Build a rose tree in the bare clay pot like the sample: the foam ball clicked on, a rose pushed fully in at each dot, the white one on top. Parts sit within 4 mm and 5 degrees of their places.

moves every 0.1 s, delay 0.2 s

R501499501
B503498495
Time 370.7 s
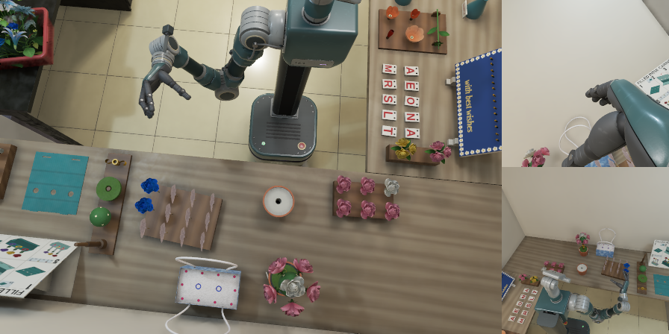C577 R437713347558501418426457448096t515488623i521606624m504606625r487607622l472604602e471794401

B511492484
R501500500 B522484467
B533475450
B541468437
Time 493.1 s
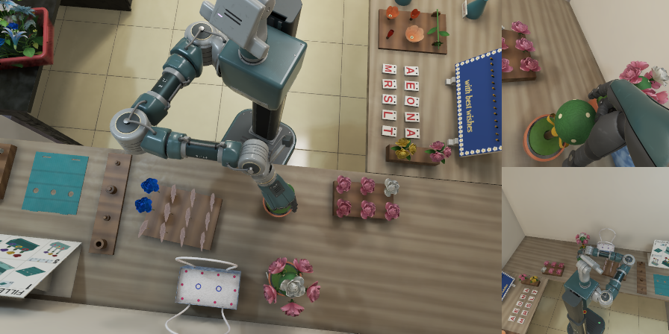C577 R518744285503600500565498424072t514488623i515605623m506543574r490540566l479539560e419700321

R504487507506500494500e494500503
R505492510509500491500
R505494511512500488500
R506495512512500488500
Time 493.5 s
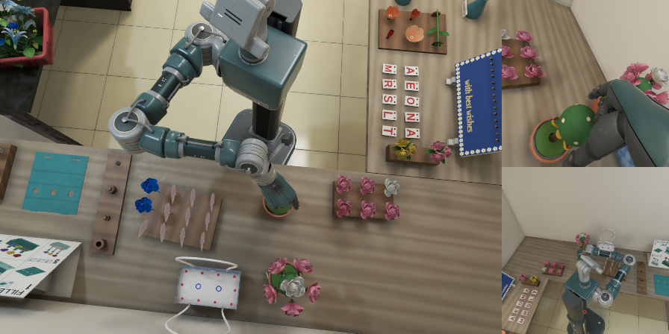C577 R519740288513599510565499424072t514488623i515605623m506543574r490540566l479539560e417701322

R505497510510500490500
R505500508507500493500
R503505505504500496500
R502509503
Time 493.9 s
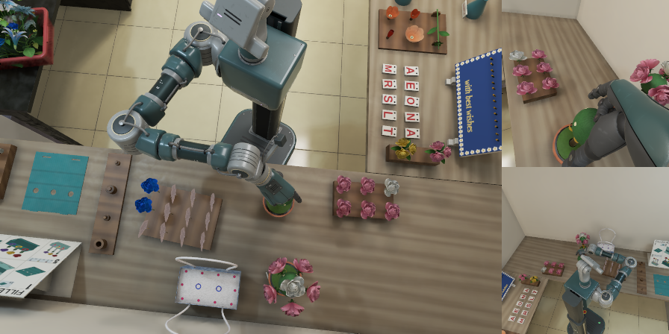C577 R521739292525595521565500424072t514488623i515605623m506543574r490540566l479539560e414708322

R501511501
R501510500
R501509500
R501510501m500500501r500500501
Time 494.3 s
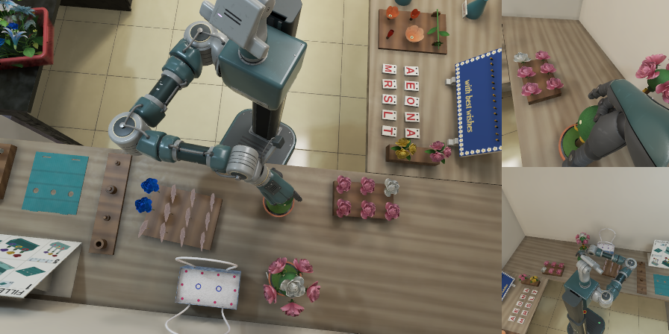C577 R522742292526594522565500424072t514488623i515605623m506543573r490540565l479539560e414710323

R501512502r500501501
R501514501
R501514501m500500502
Rm500500503
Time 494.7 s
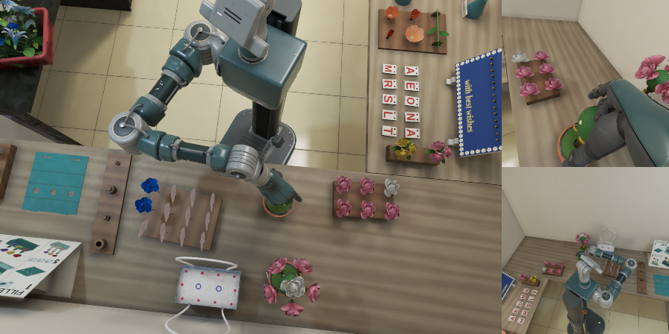C577 R522742292527594520565498424072t514488623i515605623m506543573r490540565l479539560e414711323

Rr500501502
Rm500500504
hold
Rr500501503
Rm500500505
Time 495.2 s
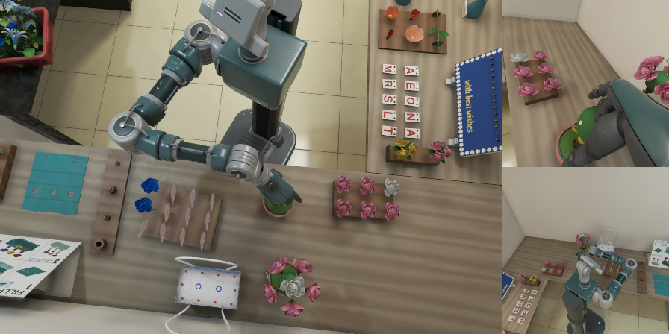C577 R522743292526595519565497424072t514488623i515605623m506543572r490540565l479539560e414711323

hold
hold
R501508502
R501501501m500501505
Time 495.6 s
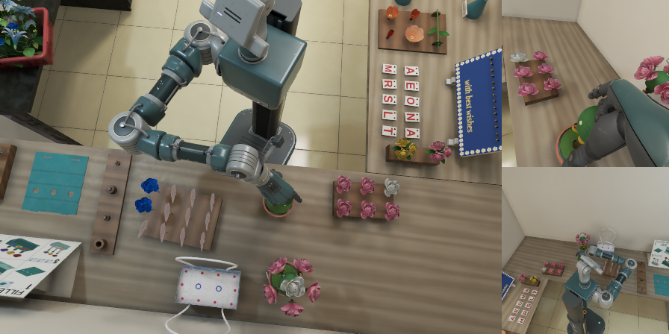C577 R522743292526595519565497424072t514488623i515605623m506543573r490541567l479539560e414711323

R502494501m500501505
R502487501r500500499
R502477501m500500501
R501473501m500500497e503483500
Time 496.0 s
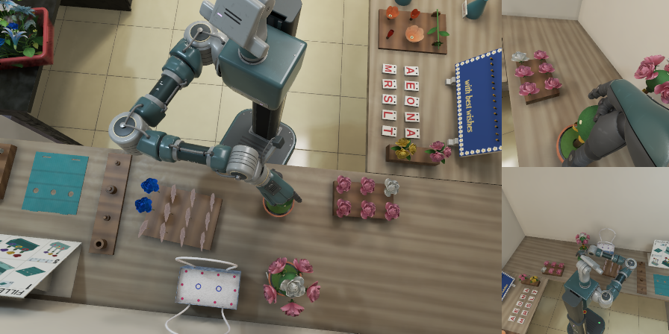C577 R522741292526594522565500424072t514488623i515605623m506544577r490541568l479539560e414710322

R502475501r500499499
R501483501
R501491501
hold
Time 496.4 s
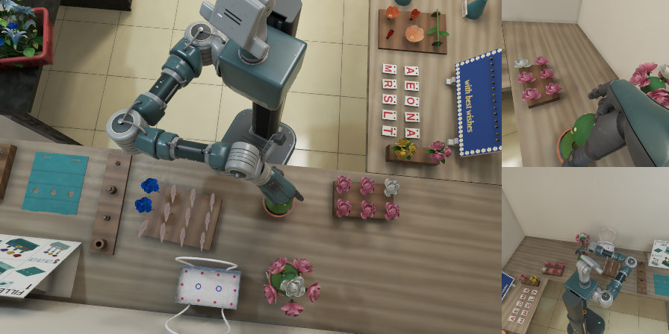C577 R522731292526594523565500424072t514488623i515605623m506544575r490540566l479539560e415704322

hold
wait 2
R502498501
R502493500e500493500
R501486500e500486500
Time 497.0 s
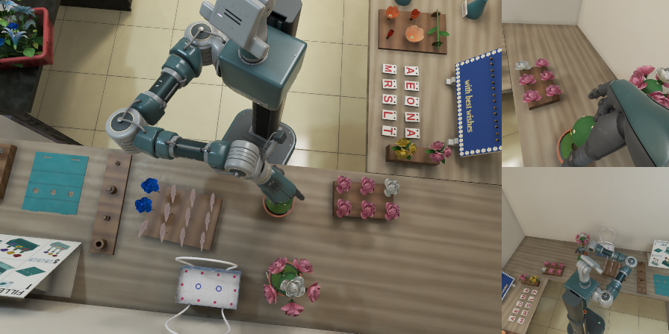C577 R522730292526594523565500424072t514488623i515605623m506544575r490540566l479539560e415703322

R501479501e499479500
R501474501e500476500
R501471501e500474500
R501472501e500475500
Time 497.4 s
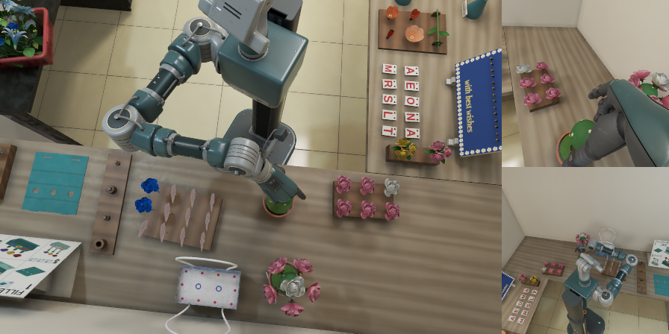C577 R522720292526594523565500424072t514488623i515605623m506544575r490540566l479539560e415695322

R501476501e500477500
R501478501e500478500
R501478501e500478500
R502476501e500478500
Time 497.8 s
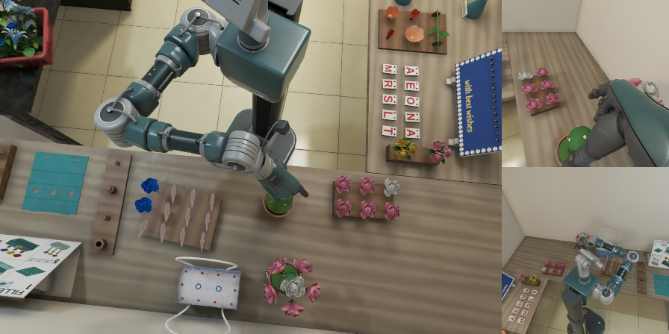C577 R522711292526594523565500424072t514488623i515605623m506544575r490540566l479539560e415685323

R502479500e500480500
R501481500e500482500
R501482501e499483500
R501481501e499481500
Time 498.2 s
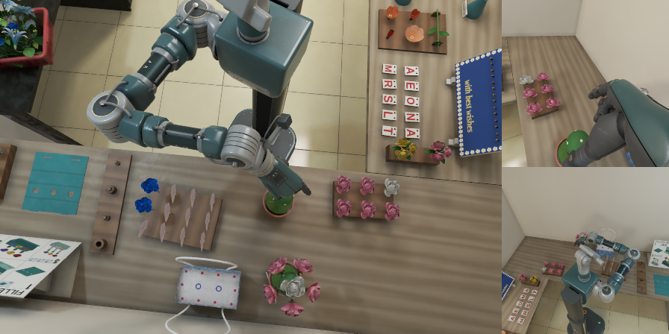C577 R522702292526594523565500424072t514488623i515605623m506544575r490540566l479539560e416677323

R501483501e499481500
R501489501e499486500
hold
hold
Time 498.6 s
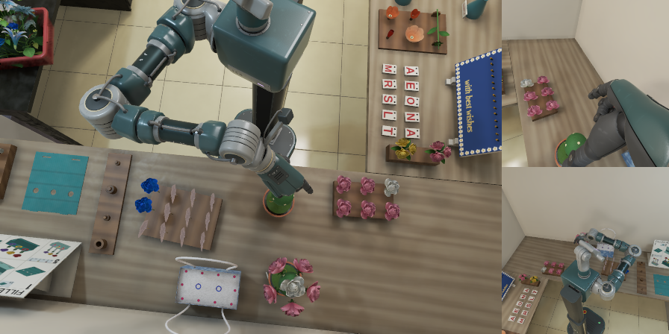C577 R522696292526594523565500424072t514488623i515605623m506544575r490540566l479539560e415669323

hold
hold
hold
hold
hold
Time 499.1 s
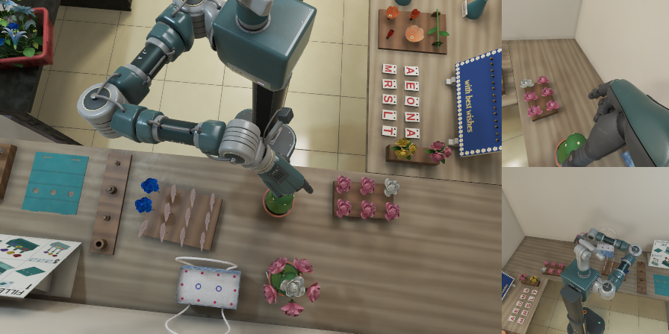C577 R521696292526594523565500424072t514488623i515605623m506544575r490540566l479539560e415669323

B499503504
B495508514
B491515527
B486523539
R506500501 B482530550
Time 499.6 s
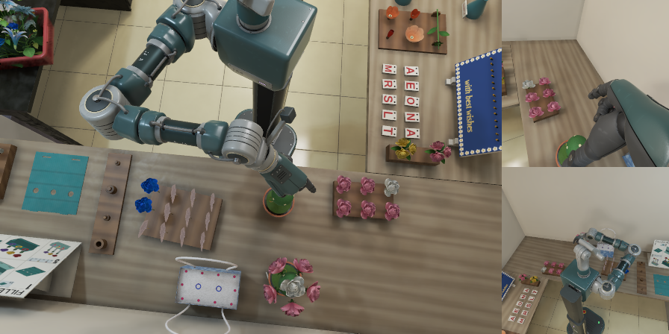C577 R527696293525594524568500426072t514488623i515605623m506544575r490540566l479539560e421669320

B478535559
B475539568
B472543574
B469545580
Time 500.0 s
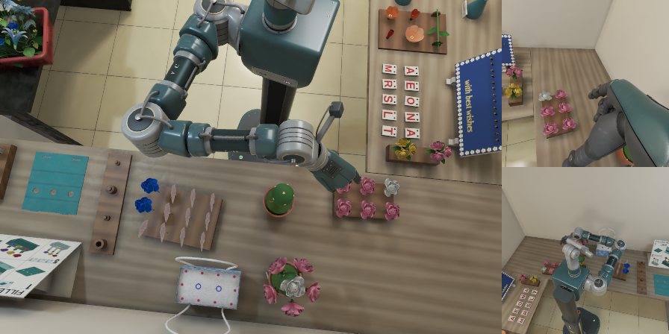C577 R563696301520594528580500440072t514488623i515605623m506544575r490540566l479539560e449669309

B468547583
B468548585
B468548584
B469546581
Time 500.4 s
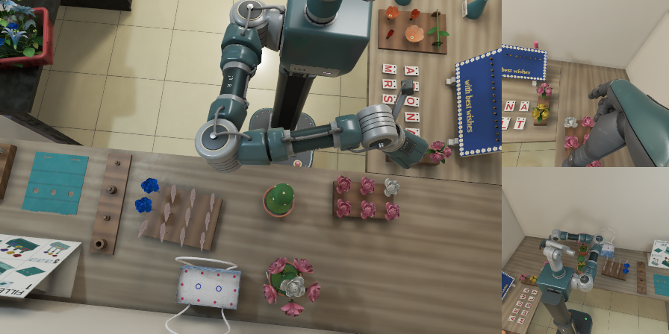C577 R605696320513594532592500461072t514488623i515605623m506544575r490540566l479539560e490669301

B470544577
B473540571
B476536564
B480531555
